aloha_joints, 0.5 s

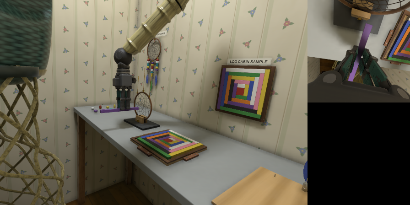R joints 112 32 31 132 -103 -49 -54, 470 -185 115, -7 -11 -99, -53 -84 13, 15. Torso joints 778. Camera -221 -586 289, 92 33 -18, 35 -93 8
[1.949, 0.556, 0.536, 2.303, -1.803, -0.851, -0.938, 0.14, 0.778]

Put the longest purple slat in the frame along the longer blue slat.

[1.986, 0.764, 0.296, 2.286, -1.975, -0.774, -1.122, 0.00, 0.777]
